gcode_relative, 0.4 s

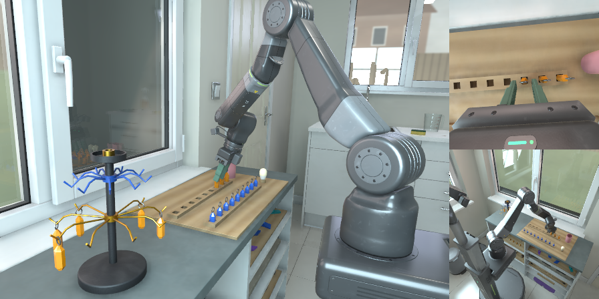R 553 -309 61, 37 -3 -93, -6 -100 0, 32. Base. Camera 153 710 381, 34 -92 -19, -93 -36 3

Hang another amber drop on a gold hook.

G91 G1 X5.0 Y-0.2 Z-11.9 A0.0 B0.0 C0.0 S0.0
